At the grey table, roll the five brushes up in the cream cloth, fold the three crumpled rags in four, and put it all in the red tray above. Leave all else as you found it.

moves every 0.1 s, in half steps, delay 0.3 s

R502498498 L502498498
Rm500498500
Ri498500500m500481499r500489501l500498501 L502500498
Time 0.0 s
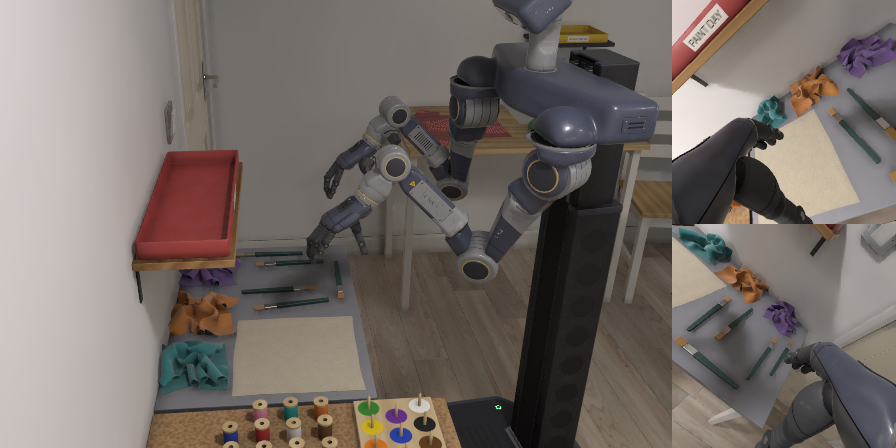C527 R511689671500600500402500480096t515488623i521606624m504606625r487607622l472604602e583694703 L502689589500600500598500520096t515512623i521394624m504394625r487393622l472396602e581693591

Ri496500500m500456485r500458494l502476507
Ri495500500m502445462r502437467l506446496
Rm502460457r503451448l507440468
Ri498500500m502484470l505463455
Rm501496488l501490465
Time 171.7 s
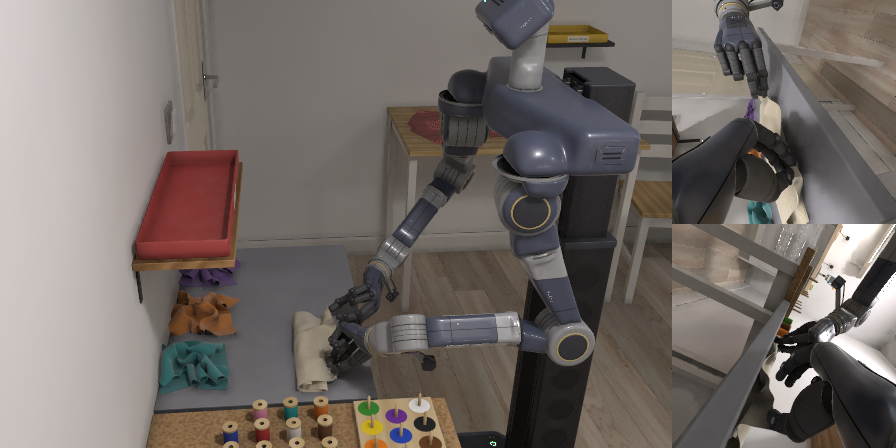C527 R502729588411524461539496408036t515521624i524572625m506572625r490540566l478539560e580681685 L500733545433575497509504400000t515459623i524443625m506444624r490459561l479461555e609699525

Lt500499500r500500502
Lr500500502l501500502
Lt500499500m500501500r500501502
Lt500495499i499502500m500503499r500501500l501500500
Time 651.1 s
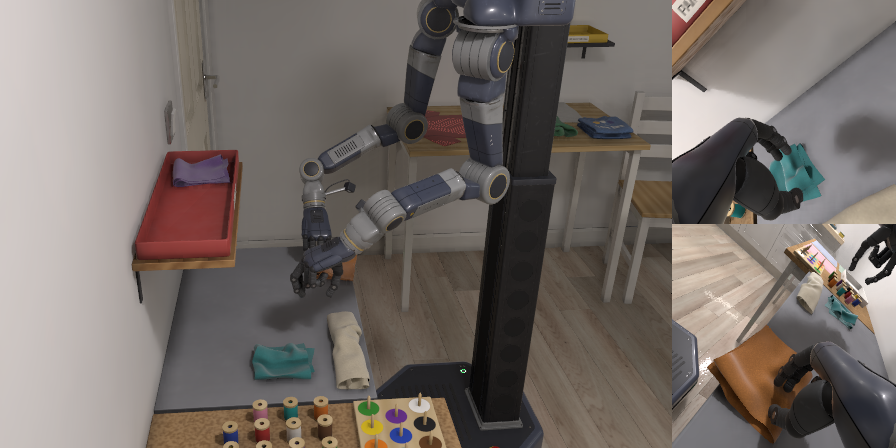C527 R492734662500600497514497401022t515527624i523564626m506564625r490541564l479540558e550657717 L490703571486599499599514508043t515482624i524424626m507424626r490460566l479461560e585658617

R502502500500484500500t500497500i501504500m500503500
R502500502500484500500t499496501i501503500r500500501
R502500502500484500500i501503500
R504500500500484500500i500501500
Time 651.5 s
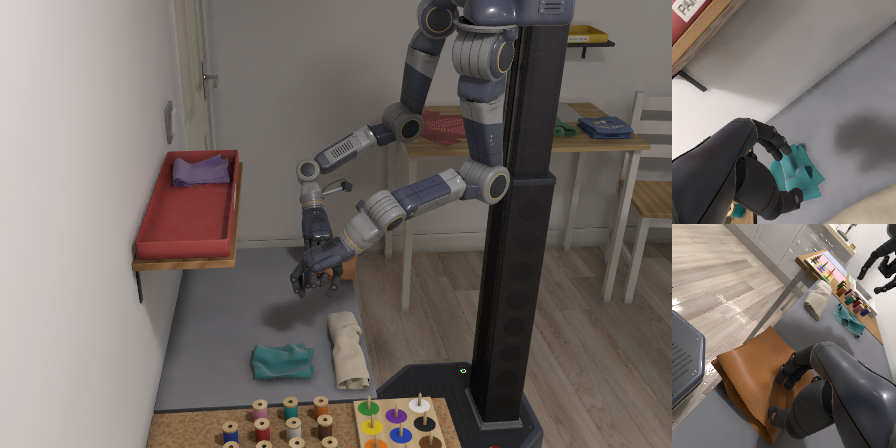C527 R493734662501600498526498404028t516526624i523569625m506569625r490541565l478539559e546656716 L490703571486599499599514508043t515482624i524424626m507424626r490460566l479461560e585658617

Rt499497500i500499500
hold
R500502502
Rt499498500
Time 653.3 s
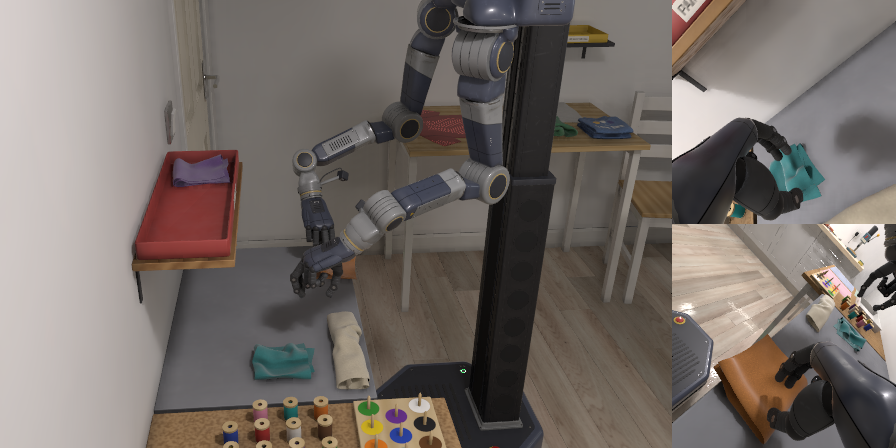C527 R493727664501600496531496405032t515523624i524570625m506570625r490541566l478539559e548657717 L490703571486599499599514508043t515482624i524424626m507424626r490460566l479461560e585658617

R502474534496532498500t500499500
R502474534496532498500
R504474534496532500500i500501500
R504474534496532500500
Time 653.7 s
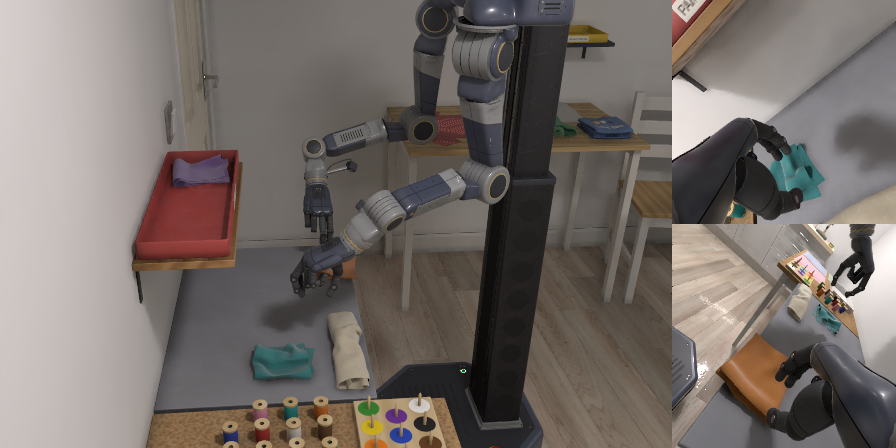C527 R493721671499600492510492401034t515522624i524571625m506571625r490541566l478539559e560658717 L490703571486599499599514508043t515482624i524424626m507424626r490460566l479461560e585658617

R504474536496530500500t500499500m500501500
R504472536496530500500
R506472536496532500500
R508470540496532502500
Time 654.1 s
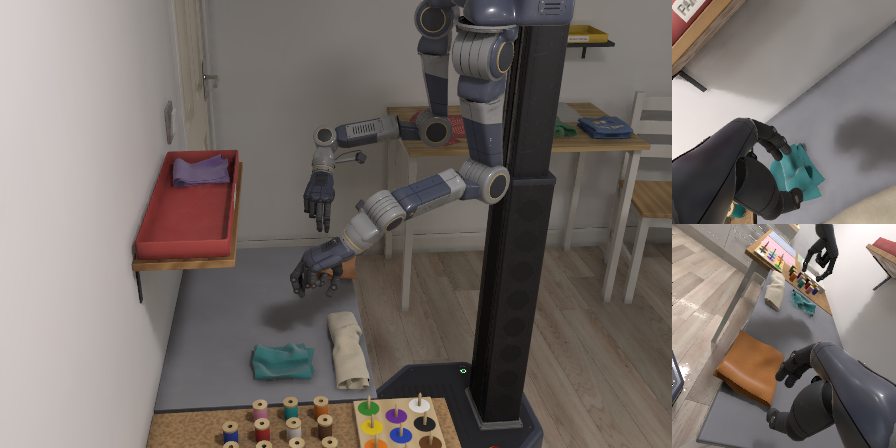C527 R493715678498599489485489402035t515522624i524572625m506571625r490541566l478539559e570659713 L490703571486599499599514508043t515482624i524424626m507424626r490460566l479461560e585658617

R508468544498530502500t500499500i500501500m500501500
R510468544498530502500
R512468544498530502500e528490468
R512466546498530502500e524490466
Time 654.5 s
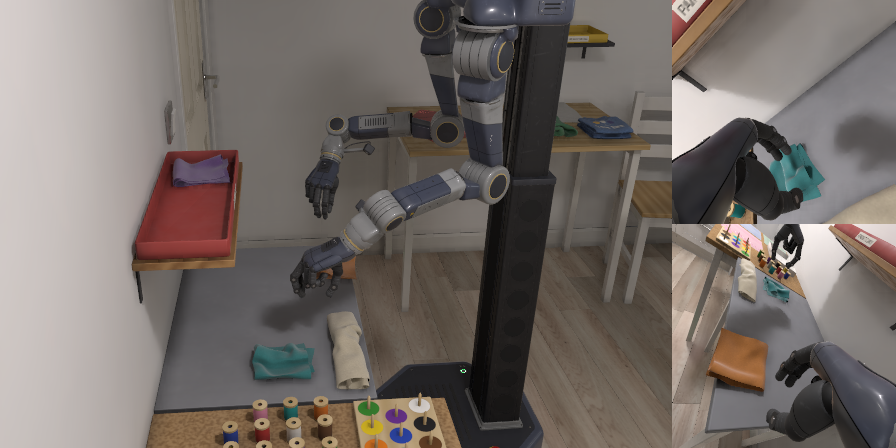C527 R494709687494599487462486409036t515521624i524572625m506572625r490541566l478539559e579658709 L490703571486599499599514508043t515482624i524424626m507424626r490460566l479461560e585658617

R512466546498530502500t500499500
R512466546498530502500
R512466546498530502500i500501500m500501500
R512466546498530502500
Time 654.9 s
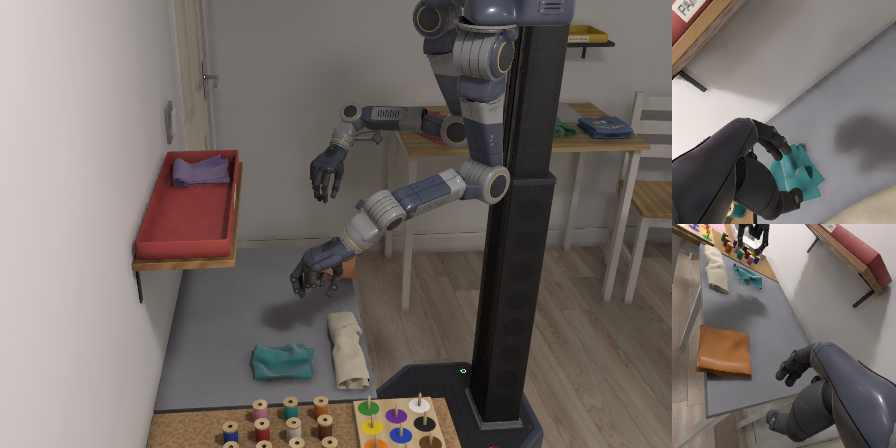C527 R496702697490599487442483420038t515521624i524573625m506573625r490541566l478539559e585656702 L490703571486599499599514508043t515482624i524424626m507424626r490460566l479461560e585658617

R512466546498530502500
R512466546496530502500
R512468542498528502500
R508482526500516500500
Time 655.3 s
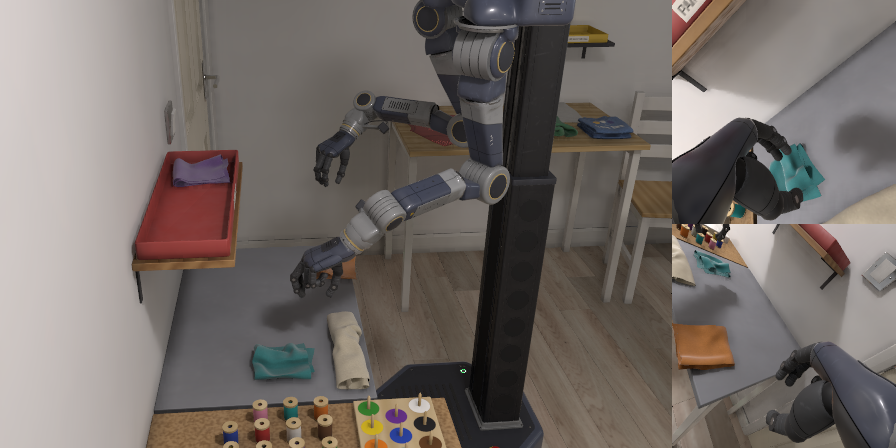C527 R498693708485598488424481438039t515520624i524574625m506574625r490541566l478539559e590653695 L490703571486599499599514508043t515482624i524424626m507424626r490460566l479461560e584658617

hold
hold
hold
R502498500
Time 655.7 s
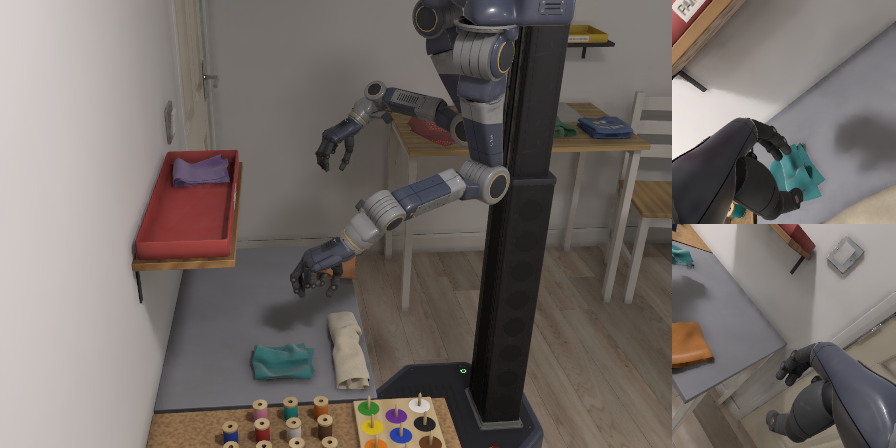C527 R500688715482598490415479451039t515520624i524574625m506574625r490541566l478539559e591652692 L490703571486599499599514508043t515482624i524424626m507424626r490460566l479461560e584658617

hold
L508498518500500502500
L518498548500502506500
L524498572498504508500t500499500i500501500m500501500e544482554
L526498578498504510500
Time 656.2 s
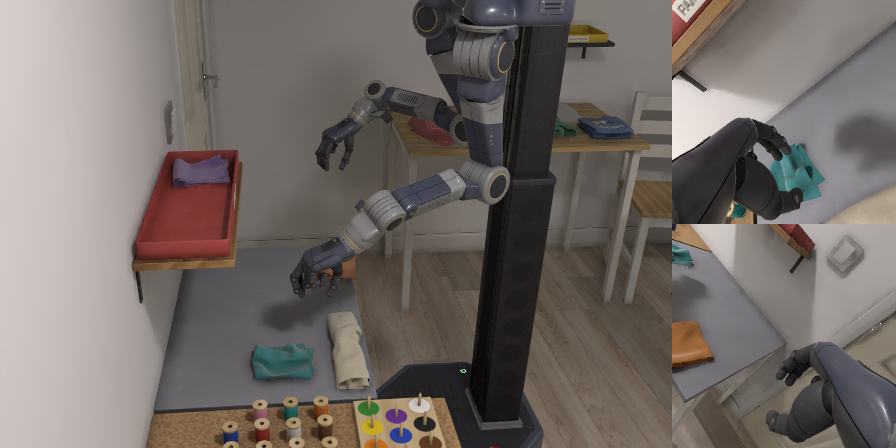C527 R499688715482598490415480451039t515520624i524574625m506574625r490541566l478539559e591652693 L490703571486599499599514508043t515482624i524424626m507424626r490460566l479461560e584658617

L526498576500504510500
L524500576500506510500
L518502558500504508500
L510500526e524490502
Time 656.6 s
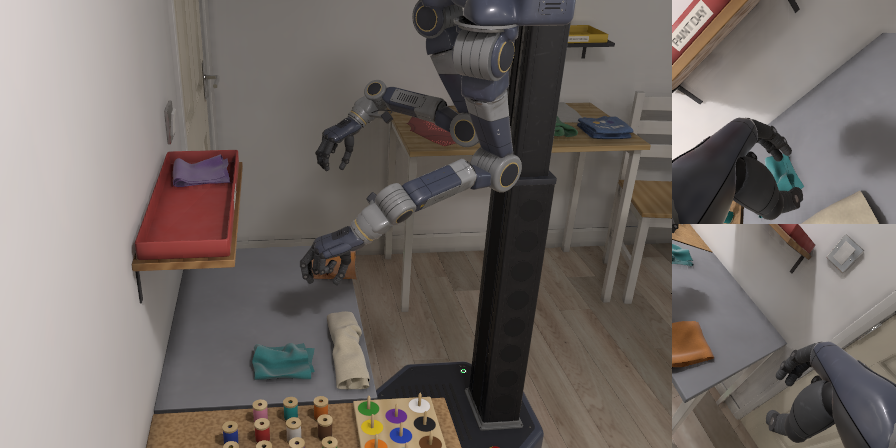C527 R500688715482598490415480451039t515520624i524574625m506574625r490541566l478539559e591652693 L494703587480598499598520506042t515482624i524425626m506424626r490460566l479461560e593654627

L504500506e514500484
L502500500i500501500m500501500e512502480
L510502524500502502500
L520506558500504508500
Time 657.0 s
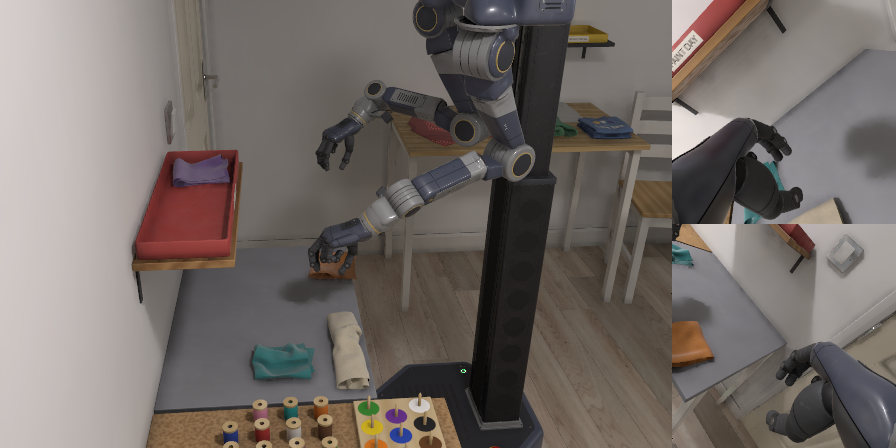C527 R500688715482598490415480451039t515520624i524574625m506574625r490541566l478539559e591652693 L497703597476597499597524503042t515481624i524425626m506425626r490460566l479461560e602650631

L528512576500504512500
L530518578500502512500
L530522576500502512500
L530526576500502514500
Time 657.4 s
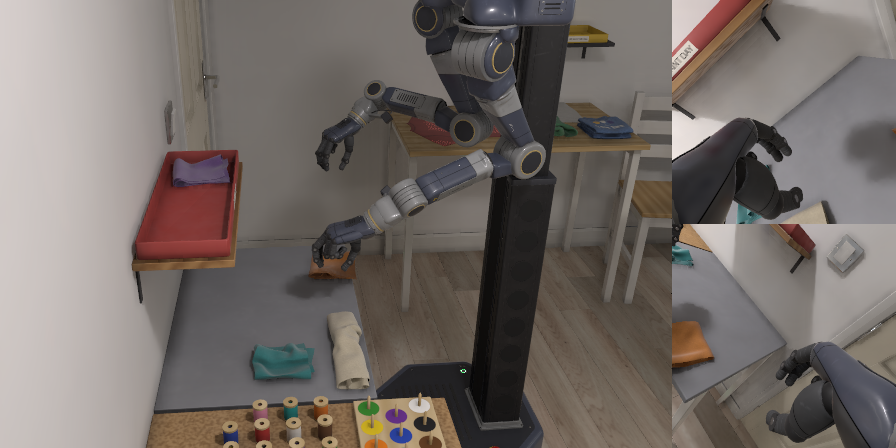C527 R499688715482598490415480451039t515520624i524574625m506574625r490541566l478539559e591652693 L500704605472596500596528502041t515481624i524426626m506425626r490460566l479461560e607648632

L530530574500502514500
L532530574500502514500
L530530572500502514500
L528530568500502514500
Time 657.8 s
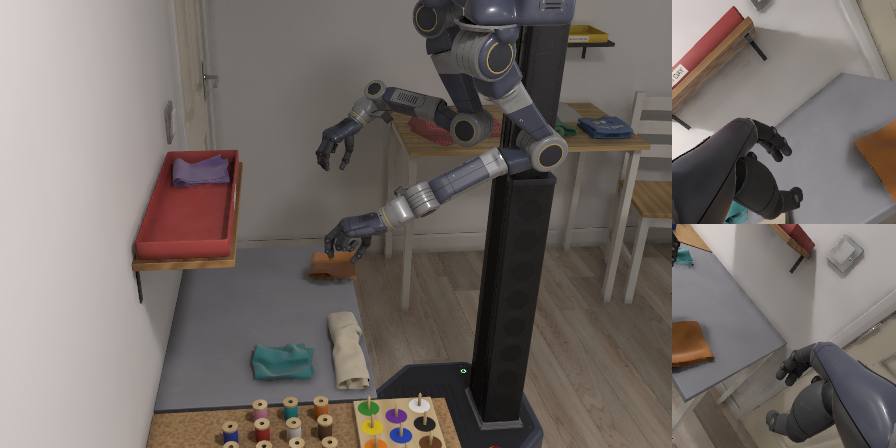C527 R500688715482598490415480451039t515520624i524574625m506574625r490541566l478539559e591652693 L506710624462592500592538500041t515481624i524426626m506426626r490460566l479461560e621642625

L522530560500502512500
L518530550500502510500
L514530542500500510500
L512532538500500510500
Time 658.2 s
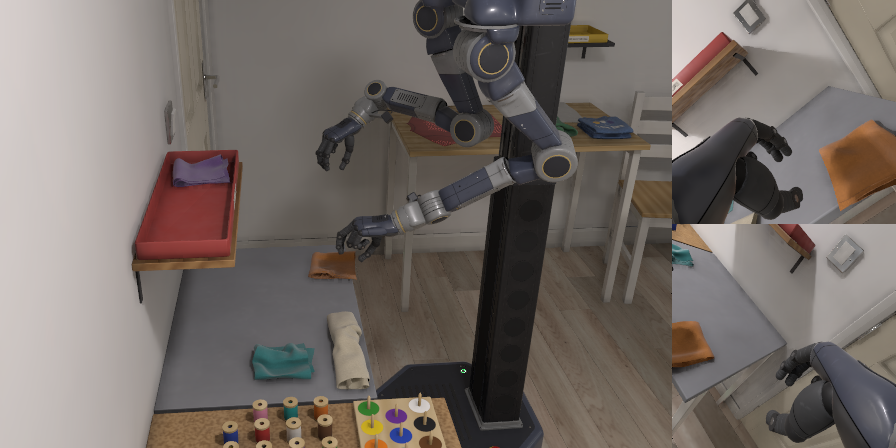C527 R500688715482598490415480451039t515520624i524574625m506574625r490541566l478539559e591652693 L512716639453588501588547499041t515481624i524426626m506426626r490460566l479461560e621643614

L510532534500500508500
L510530532500500506500
L506526526502500504500
L502524520502500504500
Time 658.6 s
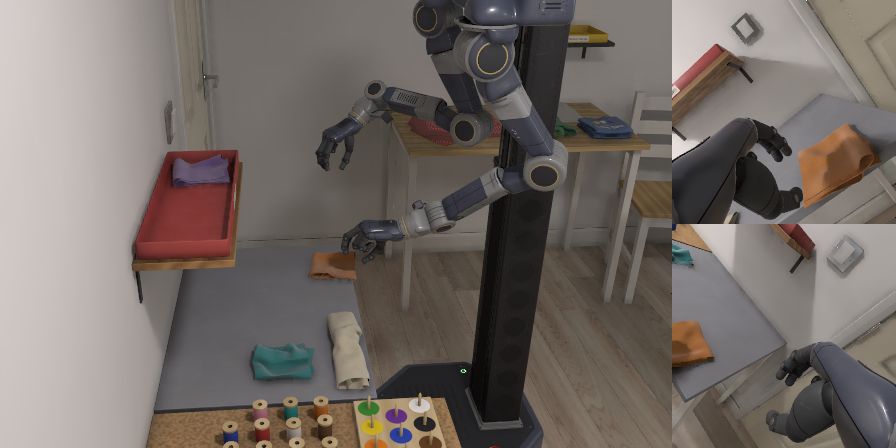C527 R500688715482598490415480451039t515520624i524574625m506574625r490541566l478539559e591652693 L514722647447585500585553498041t515481624i524426626m506426626r490460566l479461560e617646612

L500522514
L500520508
L500512504
hold
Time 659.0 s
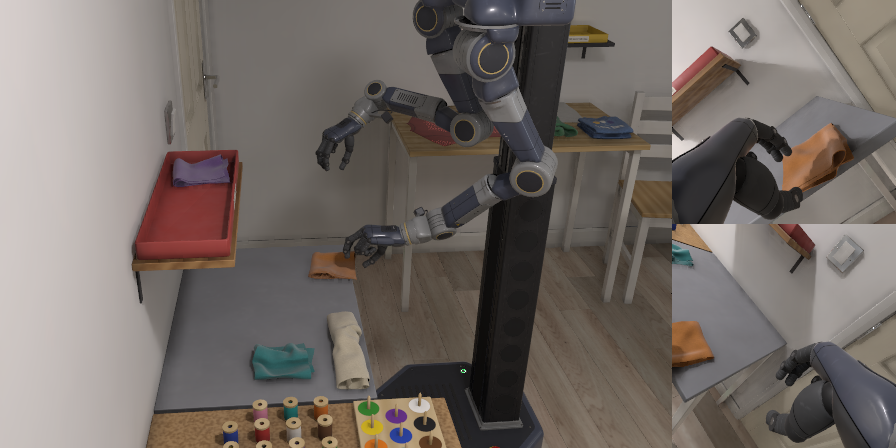C527 R500688715482598490415480451039t515520624i524574625m506574625r490541566l478539559e591652693 L515728652444583501583556499041t515481624i524426626m506426626r490460566l479461560e611650612

hold
L500500500
hold
L500502500
L500510500
L498518500
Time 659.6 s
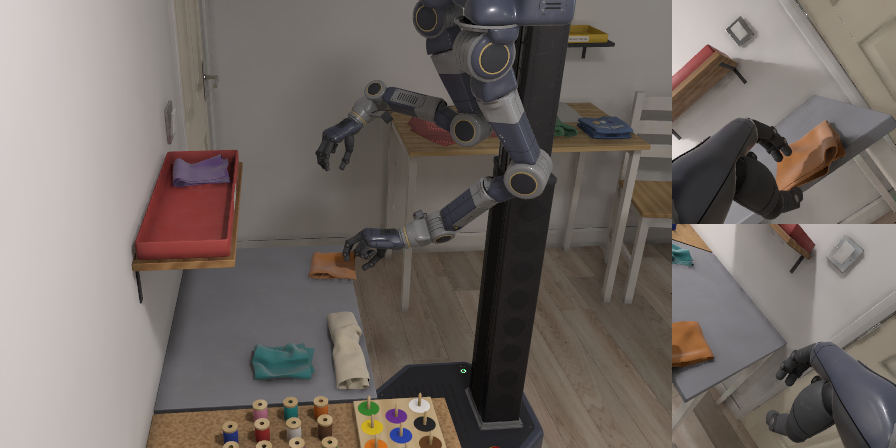C527 R500688715482598490415480451039t515520624i524574625m506574625r490541566l478539559e591652693 L515730653444583501583556499041t515481624i524426626m506426626r490460566l479461560e608651612

L498520498
L498520500
L498518500e478510492
L498516498
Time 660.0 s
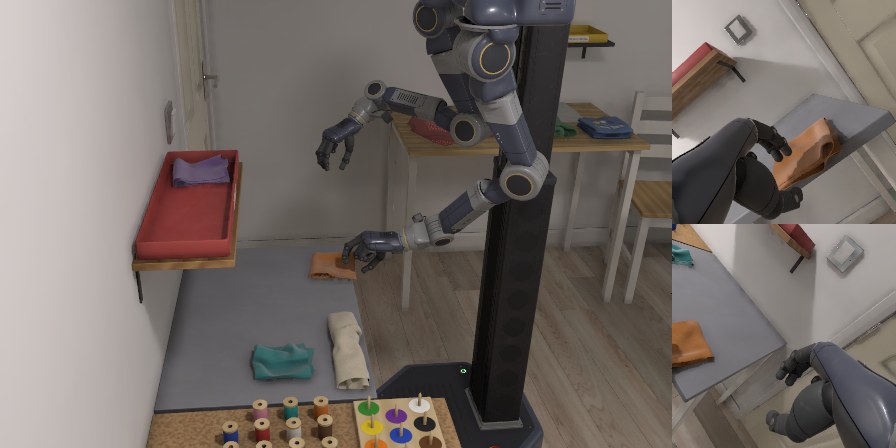C527 R500688715482598490415480451039t515520624i524574625m506574625r490541566l478539559e591652693 L514733653444583501583556499041t515481624i524426626m506426626r490460566l479461560e606652612

hold
hold
Lt500498500i500502500m500502500
Lt500497499i500503499m500502499
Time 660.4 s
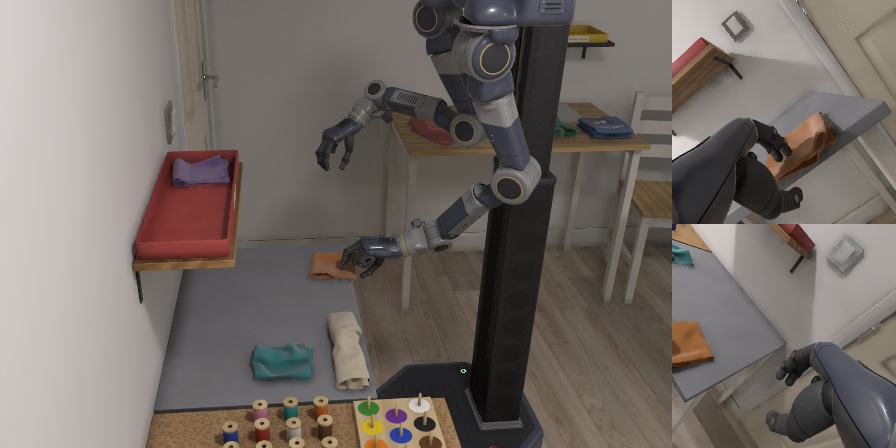C527 R500688715482598490415480451039t515520624i524574625m506574625r490541566l478539559e591652693 L514737653444583501583556499041t515481624i524426626m506426626r490460566l479461560e601654611

L504500500t500499500i500503500m500502500
Lt500498500i500502500m500502500
Lt500493499i500504499m500504499r500500498l500500499
Lt499500500i500501500m500501500r500500499l500501500
Lt500495499i500504499m500503499r500500499l500500499
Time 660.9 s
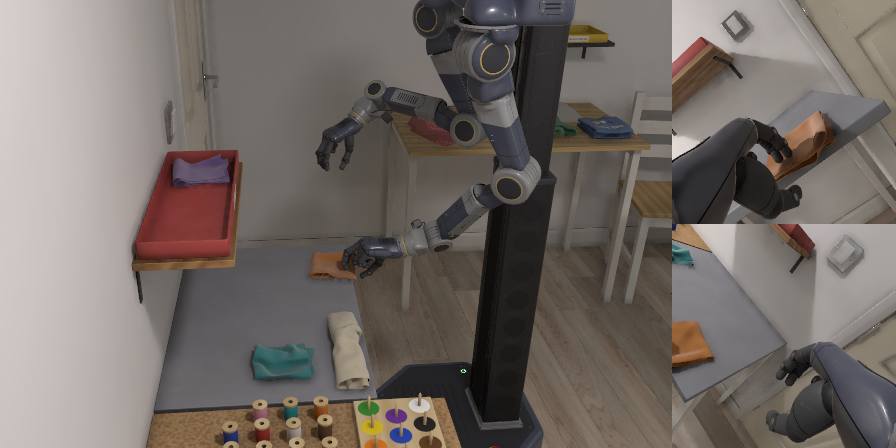C527 R500688715482598490415480451039t515520624i524574625m506574625r490541566l478539559e591652693 L514737653444583501583556499036t516479624i523429626m506428625r490460566l479461560e601654611

L502500500t500502501i500499501m500500501r500500501l500500501
Lt500495500i500502500m500503500r500500499l500500499
L502500500t500501501i500499501m500500501r500500501l500500501
Lt500497500i500502500m500502500l501500500
Lt499500500i500501500m500501500l500500501
L502500500t500496499i500503499m500503499l500500499
L502498500t500499500i500502500m500502500l500499500
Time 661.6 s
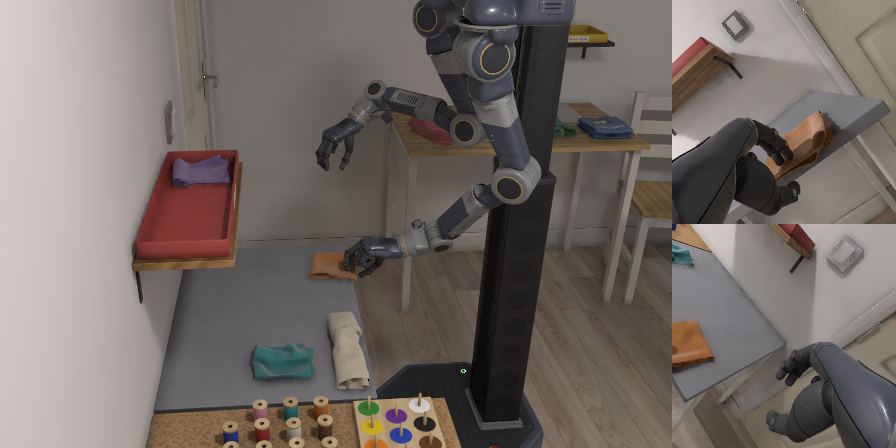C527 R500688715482598490415480451039t515520624i524574625m506574625r490541566l478539559e591652693 L514737653444583501583556499028t515474624i524432626m506432626r490460566l479461559e601654611

L500498500t500498500i500502500m500502500l501500500
L498496500t500501500i500501500
Lt500499500i500501500m500502500
L498496498t500494499i500504499m500504499r500500498l500500499
L496496498t500497501i500505500m500505500r500500499l499500500
L498496500t500497501m500504500r500500501
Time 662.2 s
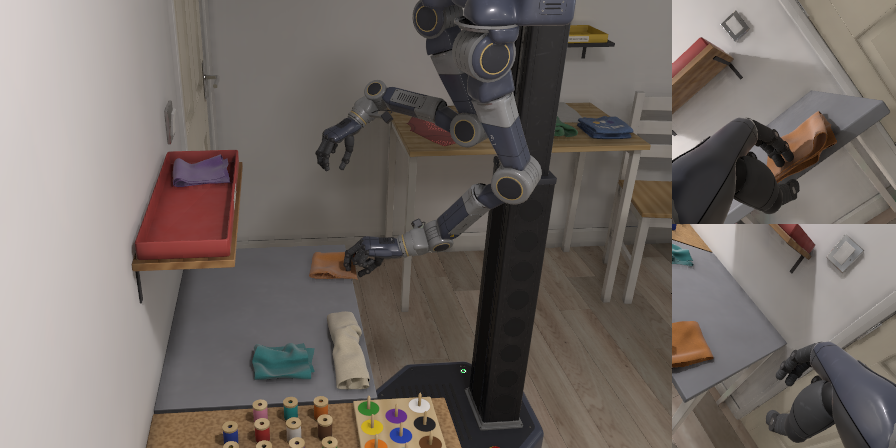C527 R500688715482598490415480451039t515520624i524574625m506574625r490541566l478539559e591652693 L514737653444583501583556499022t515472624i524435625m506434625r490460566l479461560e602654611

Lt500498501i500503501m500504501r500500501l500500501
L502498500t500499500i500501500m500501500
L502496500t500492498i499504499m500504499r500500499l501500499
L504496500t501485495i499508497m499508496r500500497l501500497
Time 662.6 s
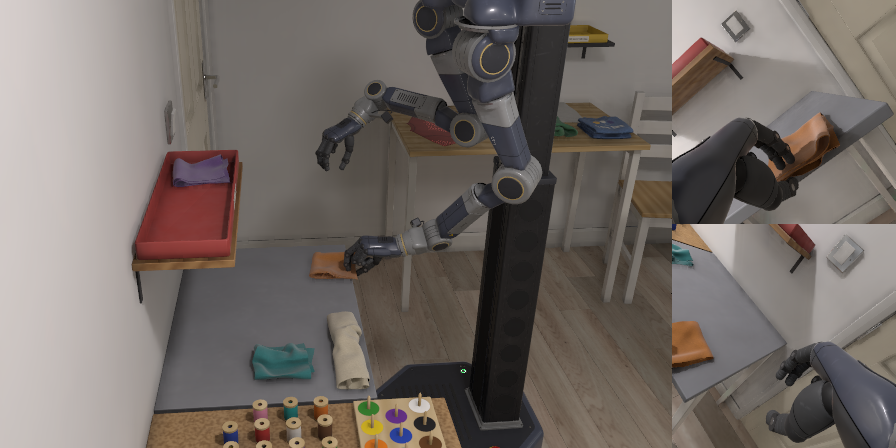C527 R500688715482598490415480451039t515520624i524574625m506574625r490541566l478539559e591652693 L513736653444583501583556499015t515469624i524439625m506439625r490460565l478461559e602654611

Lt502483494i499509497m499509496
Lr500500497l501500497
Li499506498r500500497
Lt501490496r500500497l501499498
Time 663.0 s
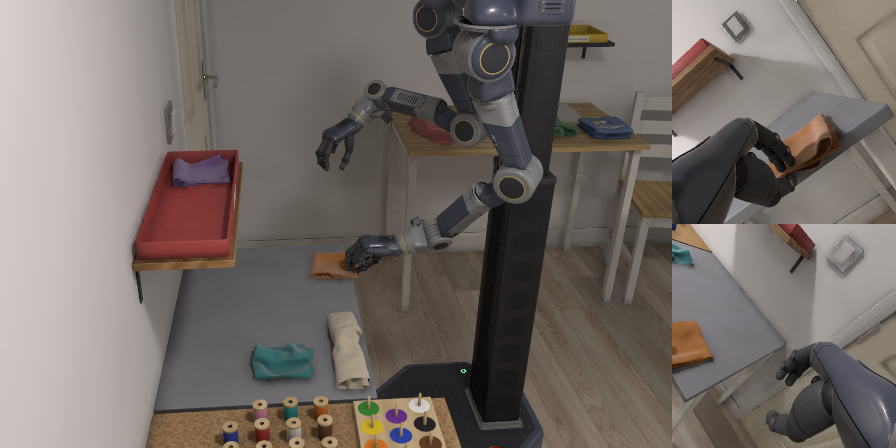C527 R500688715482598490415480451039t515520624i524574625m506574625r490541566l478539559e591652693 L513735653444583501583556499002t515460623i523443625m506444624r490460564l479461558e603654611

Lr500500497l500500498
Lt501490496i499507498r500500497l500500498
Ll500500498
Lr500499498l500499498
